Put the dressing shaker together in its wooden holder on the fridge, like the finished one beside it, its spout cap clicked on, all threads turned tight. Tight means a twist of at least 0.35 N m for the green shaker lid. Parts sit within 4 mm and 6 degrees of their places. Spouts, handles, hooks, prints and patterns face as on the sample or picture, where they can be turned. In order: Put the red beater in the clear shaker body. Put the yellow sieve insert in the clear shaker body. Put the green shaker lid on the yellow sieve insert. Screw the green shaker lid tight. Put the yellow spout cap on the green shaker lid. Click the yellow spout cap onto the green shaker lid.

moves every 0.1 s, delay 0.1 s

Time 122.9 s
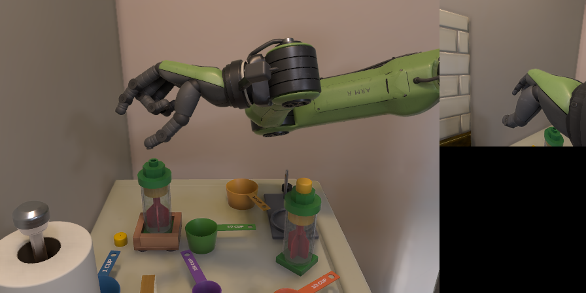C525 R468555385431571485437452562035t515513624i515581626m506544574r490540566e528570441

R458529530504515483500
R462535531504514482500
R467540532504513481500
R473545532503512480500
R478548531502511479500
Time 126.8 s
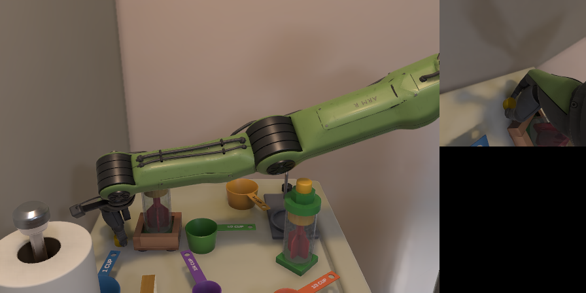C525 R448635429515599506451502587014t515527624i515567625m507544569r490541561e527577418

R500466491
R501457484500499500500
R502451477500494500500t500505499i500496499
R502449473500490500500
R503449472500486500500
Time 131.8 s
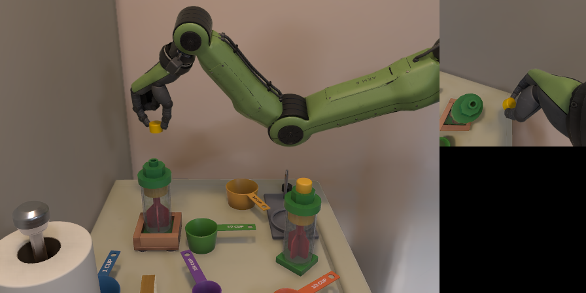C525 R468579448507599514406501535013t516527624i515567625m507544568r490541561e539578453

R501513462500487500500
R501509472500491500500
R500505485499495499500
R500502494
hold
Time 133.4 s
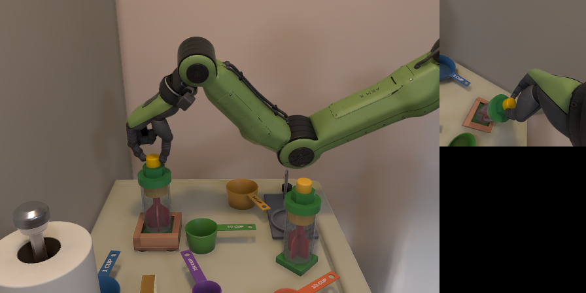C525 R468590433505599515402502518014t516527624i515567625m507544568r490541561e542587444

Rt500502500i500498500
Rt500499500i500499500
R500500500500500500500t500498500i500502500
Rt500497500i500503500
Rt500497500i500504500
Rt500497500m500500501r500500501
Rm500500503r500499503
Rm500500504r500499504
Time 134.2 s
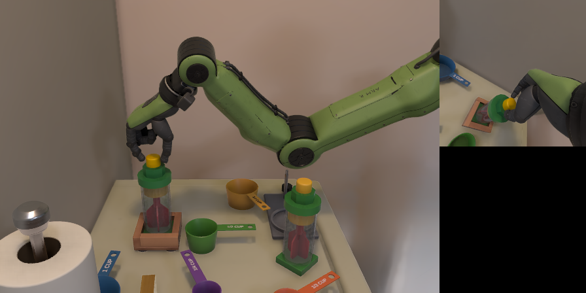C525 R468590433505599515402502518020t515523624i515571625m507544569r490541561e542587444

R501497500m500500504
R501494500r500500502
R500491499m500500502
R500490499500499500500r500500501
R501492499
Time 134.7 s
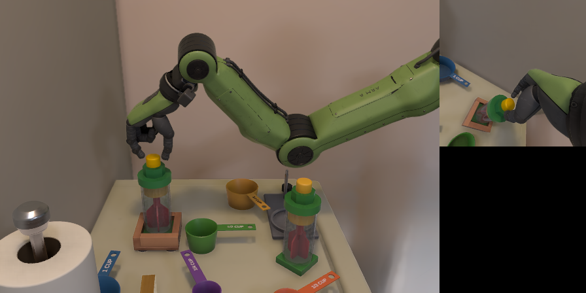C525 R468587433505599515402502518021t515522624i515572625m507544574r490540565e541585444

R501496500
hold
hold
hold
R501500500498504505500t500505500i500495500
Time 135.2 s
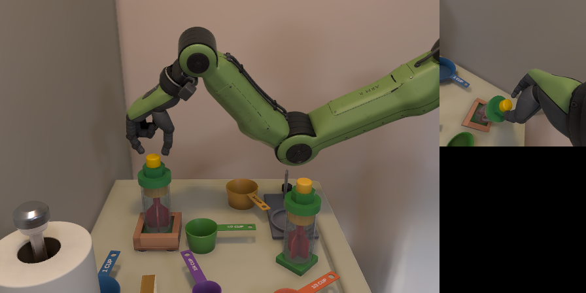C525 R469585433505599515402502517021t515522624i515572625m507544574r490540566e541585444

R501500501496507509500
R501499501497505507500i500495500
Rt500504500i500495500
Rt500504500i500495500
Ri500495500
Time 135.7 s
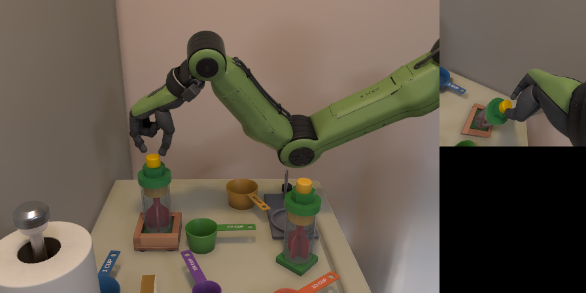C525 R469585433497599512403494524011t516529624i515564626m507544574r490540566e543587446

Rt499504500i500494500
R501501500t499504500i500495500
R501505500t500504500i501494500
R500509500500501500500t500504500
R500510500t500504500i500499500
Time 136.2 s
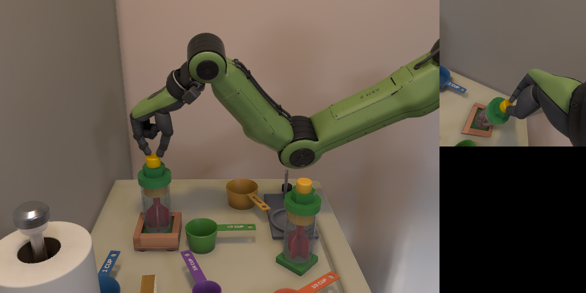C525 R469587433497599512403494524002t515533624i516558626m507544574r490540566e543588446

R500513500t500505499i501493498
R500517500t501506498i502490497m500500498r500500499
R499520500r500500498
R499521500m500500497r500500497
hold
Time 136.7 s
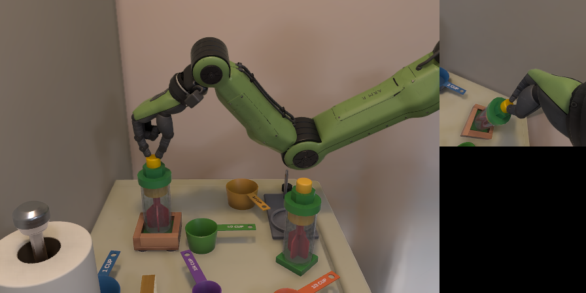C525 R469587433494599511403491524001t515536624i516560626m507544572r490540564e545590447

Rm500500498
Rr500501499
R498519500i501490497
R498514500t501500500i501495498r500500501
R498508500t501492500i500505499m500500502r500499503
R499502500500500496500t501486501i500512499r500499504
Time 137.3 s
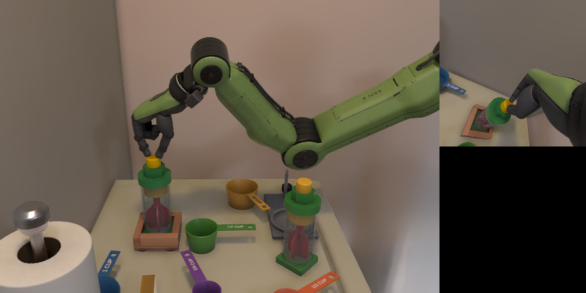C525 R469587433495599511403492524002t515534624i516559626m507544570r490541563e544589447

R500496499t500486501i499514500
R500494499t500487501i499515500m499500502
Rt500495500i499507500
Rt500499500i500501500
Ri500498500m500500501
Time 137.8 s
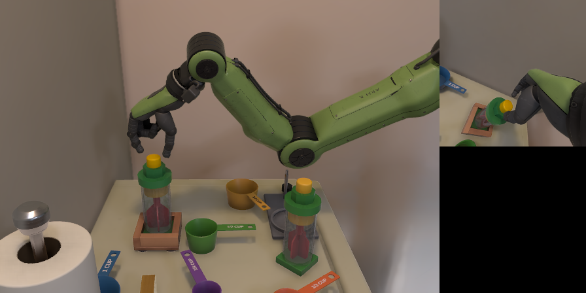C525 R469586433498599511403495524025t515520624i515575625m506544573r490540566e543588446

Rt500501500
hold
R500503500
R500508500
R500510500
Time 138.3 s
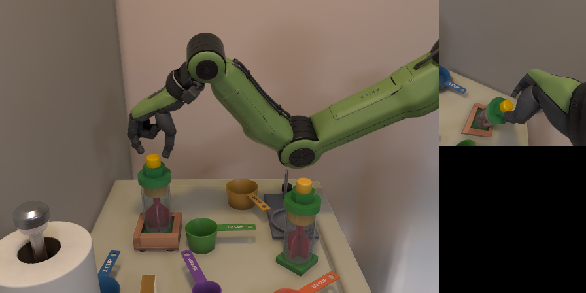C525 R469587433498599511403495524023t515520625i515573625m506544574r490540566e544589446

R500509499
R500505499
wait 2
Rt500504500i500497500
Rt500505500i500491500
Rt500505500i500496500
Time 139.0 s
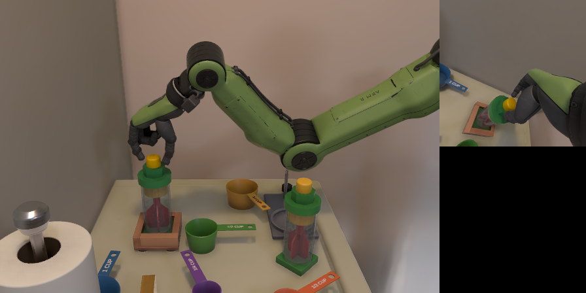C525 R469590433498599511403495524021t515522625i515572625m506544574r490540566e545590446

Rt500505500i500495500
Rt500505500i499500500
Rt500502499i500496499
Rt500506498i501492498m500500498r500500498
Rt501509497i502488497m500500497r500500497
Rm500500497
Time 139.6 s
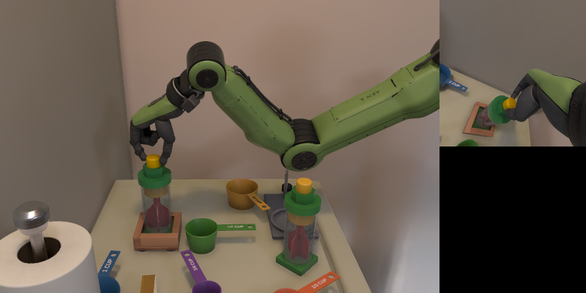C525 R469590433498599512403495524013t515527624i516566625m506544572r490540564e545590446

Rt500510498m500500497r500500497
Rm500500497r500500497
R500498500m500500497
R500497500t501510498m500500497r500500497
R500497500
Rm500500497r500501497
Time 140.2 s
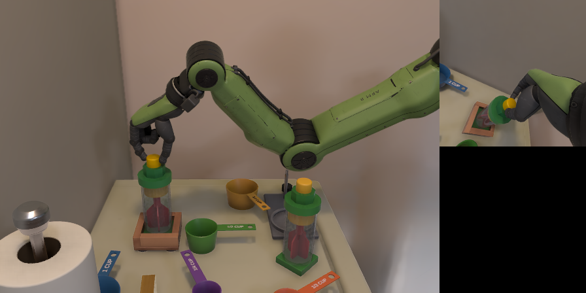C525 R469590433498599512403495524013t515527624i516566625m506544567r490540560e544590446

hold
Rt501510497m500500497r500501498
Rt501508498i501492498
R501500500t500503499i500497499m500500501r500500501
R501501500t500499500i500501500
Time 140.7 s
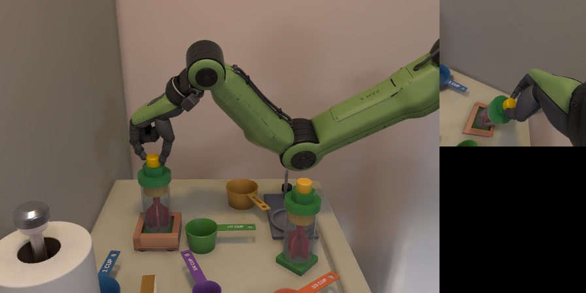C525 R468589433498599512403495524013t515527624i516566625m506544564r490541557e544589446

Rt500498500i500502500
Rt500497500i500503500
Rt500496500i500504500
R500499500t500488500i500512500m500500504r500499503
R501491500500499504500t500485500i500514500m500500506r500499505
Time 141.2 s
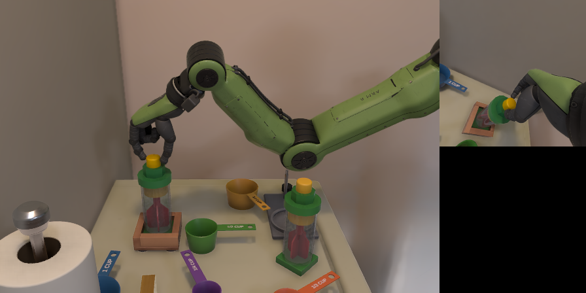C525 R469589433497599512403495524019t515523624i515571625m506544566r490541558e544590447

R504481499501498508500m500500506r500499506
R511475499502497511500m500500505
R517474499503495513500r500500503
R523478499505494514500
R527482500506493513500
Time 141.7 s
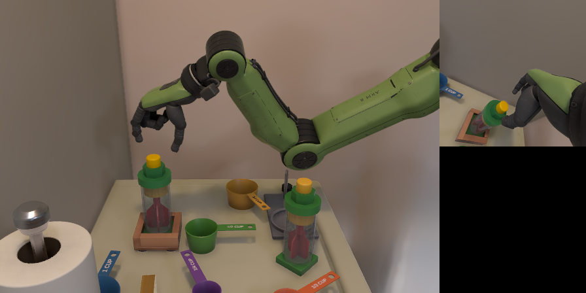C525 R473579433479597514405476518039t515509624i515584625m506544574r490540565e548592452

R530484500507493512500
R530484499507493512500
R527485499506494511500
R523488499505495508500
R513493499503497504500
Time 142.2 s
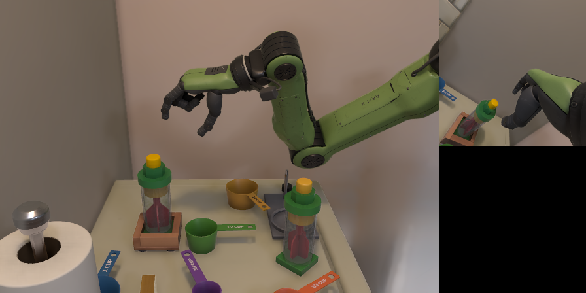C525 R487570433455587521411454503040t515509624i515584625m506544574r490540566e554596463

R504498499
hold
hold
hold
hold
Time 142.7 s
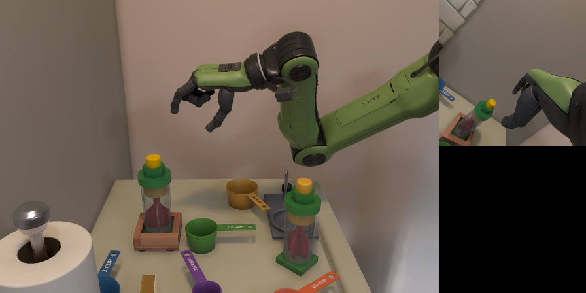C525 R489569433453586522412452500040t515509624i515584625m506544574r490540566e554596463

hold
hold
hold
hold
hold
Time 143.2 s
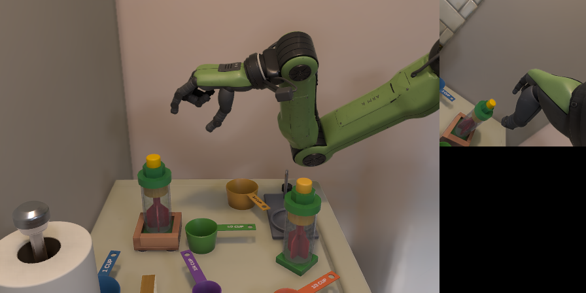C525 R489569433454586522412452500040t515509624i515584625m506544574r490540566e554596463

hold
hold
hold
hold
hold
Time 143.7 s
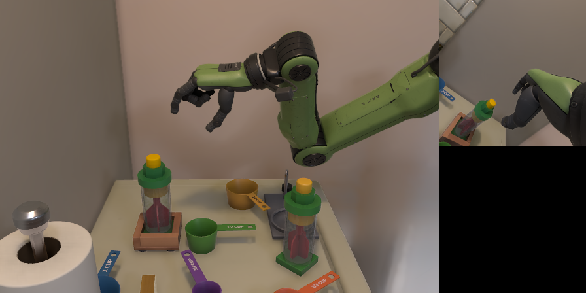C525 R489569433454586522412452500040t515509624i515584625m506544574r490540566e554596463

done
